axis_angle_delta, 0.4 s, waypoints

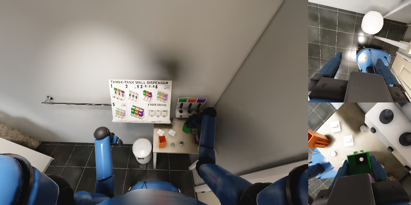R 559 -271 189, 20 31 -93, 85 -53 0, 57. L 382 300 166, 10 0 -99, 0 -100 0, 94. Base. Camera 109 2 926, 68 2 -74, 3 -100 0

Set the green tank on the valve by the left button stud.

right position: 3.7 2.1 8.9; rotation: 0.04 -0.02 -1.00 26.1; gripper: 5.1
left position: 0.0 0.0 0.0
base: 0.0 0.0 0.0
